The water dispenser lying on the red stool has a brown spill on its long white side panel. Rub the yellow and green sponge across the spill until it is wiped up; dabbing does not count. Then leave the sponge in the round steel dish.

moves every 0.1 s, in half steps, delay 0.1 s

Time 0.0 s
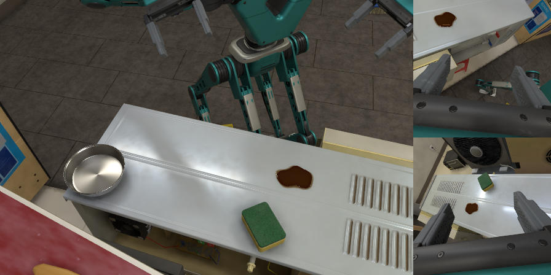C550 R486619412533553422408535484094e419630493 L587638437429564471448480583094e657651499

hold
R506508491501498502500
R515518478503498505500
R524532460507496507500
R534546446509492511500
R539554436510490515500
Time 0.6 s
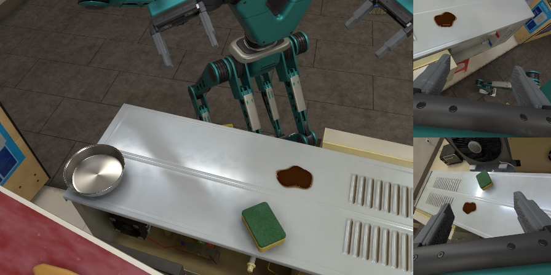C550 R492627402533560427406529482094e420627483 L587638437429564471448480583094e657651499

R541554435510492515500
R543556434512492514500
R543556434512492514500
R542556432509492513500
R540554433509490513500
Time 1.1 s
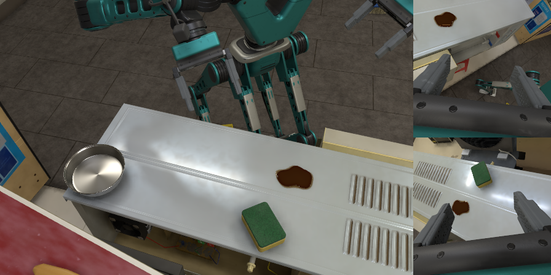C550 R504643383530571437405519476094e427629457 L587638437429564471448480583094e657651499

R541554435510490515500
R541554435510492515500
R542554432512492514500e558526428
R540554433512492514500
R540552433510492515500
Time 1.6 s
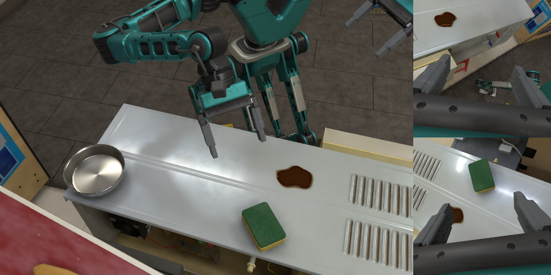C550 R514656367525581447405510470094e443636436 L587638437429564471448480583094e657651499

R540554433510490515500
R539550436509490513500
R535546444508494512500
R527534454505496508500
R519524466504496507500
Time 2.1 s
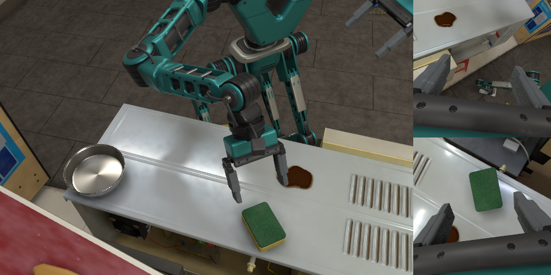C550 R524670351518588456407501464094e462641423 L587638437429564471448480583094e657651499

R510512482
R503504493
R499500498498500501500
hold
hold
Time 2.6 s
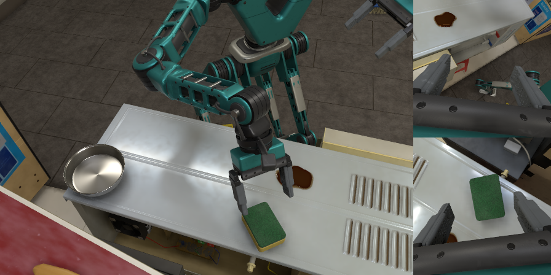C550 R525672348517589457407500462094e465641422 L587638437429564471448480583094e657651499

R499510496
R496528491
R497548488500498500500
R497560485
R500562486
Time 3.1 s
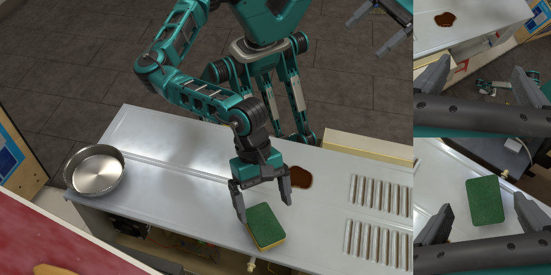C550 R525681346517589457408500462094e465645422 L587638437429564471448480583094e657651499

R503554491
R503542493
R501530494
R501518497
hold
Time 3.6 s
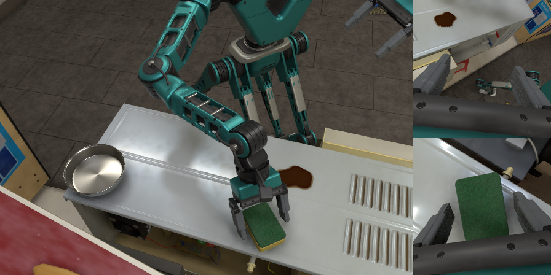C550 R525692344518589457408500462094e467649423 L587638437429564471448480583094e657651499

hold
R500500500500500500460
R500500500500500500460
R500500500500500500460
R500500500500500500460
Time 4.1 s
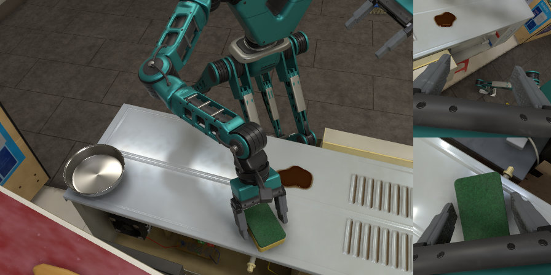C550 R525692344518589457408500462076e467649423 L587638437429564471448480583094e657651499

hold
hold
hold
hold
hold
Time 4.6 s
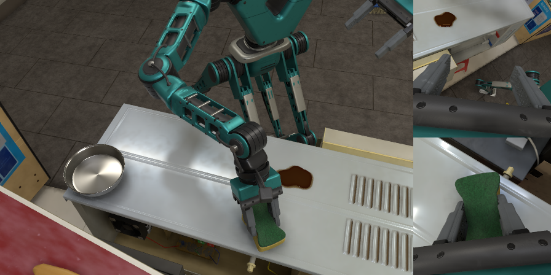C550 R525692344518588457408500462047e467649423 L587638437429564471448480583094e657651499

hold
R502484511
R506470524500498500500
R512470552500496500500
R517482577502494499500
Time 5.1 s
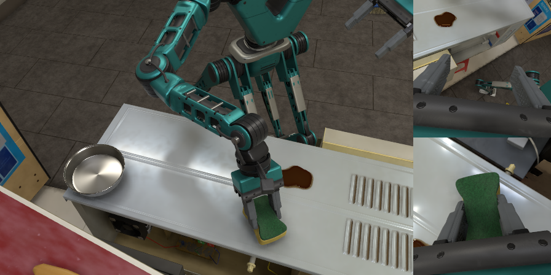C550 R527687350518588457408500460053e463648424 L587638437429564471448480583094e657651499

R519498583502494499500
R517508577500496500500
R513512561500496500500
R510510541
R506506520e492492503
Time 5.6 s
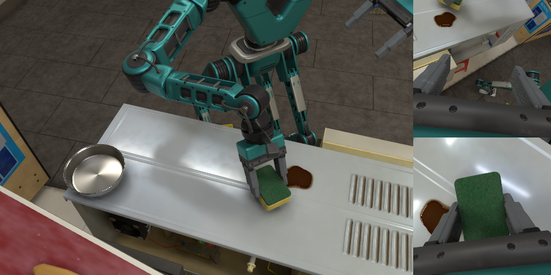C550 R531688368520588458410500457064e456648428 L587638437429564471448480583094e657651499

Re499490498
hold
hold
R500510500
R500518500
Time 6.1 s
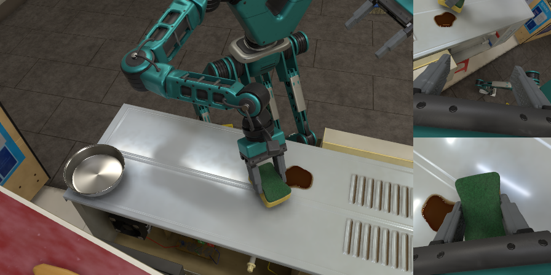C550 R531690369520588458410500457047e456647428 L587638437429564471448480583094e657651499

R500518500
R500512500
hold
hold
hold
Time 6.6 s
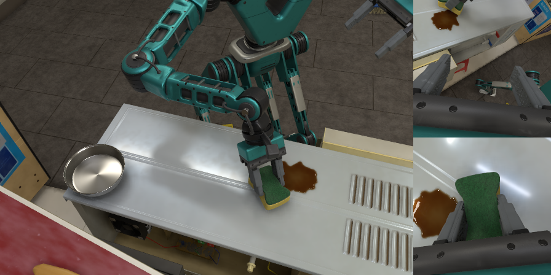C550 R531692369520588458410500457047e456648428 L587638437429564471448480583094e657651499

R513508501
R527512504
R540510514
R551506524
R569506532
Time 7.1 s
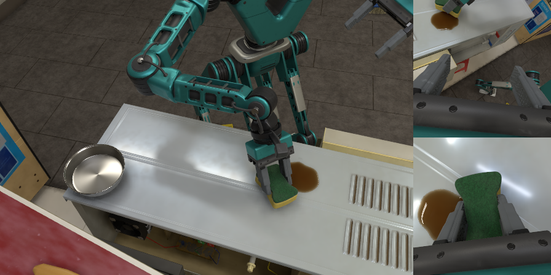C550 R539693372520588457410500457047e461650426 L587638437429564471448480583094e657651499

R580506538
R585506542
R582506542
R572504537
R560506530
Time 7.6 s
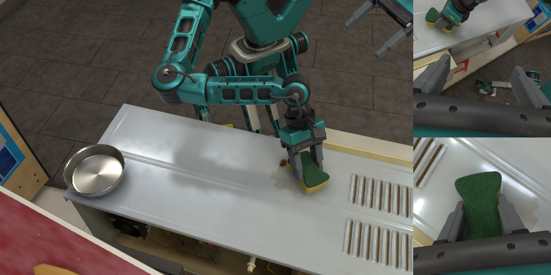C550 R559693382520588457410500457047e477653420 L587638437429564471448480583094e657651499

R543506522
R527504516
R500504514
R471506514
R443506501
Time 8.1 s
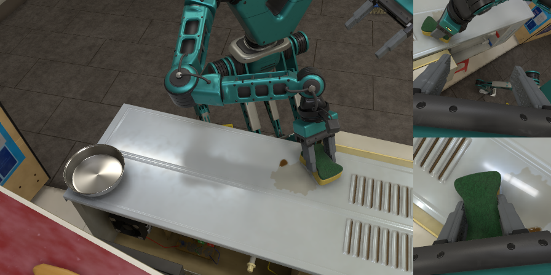C550 R563693386521588457410500456047e479654420 L587638437429564471448480583094e657651499

R428506485
R418506470
R414504461
R420504455
R432506454501500502500
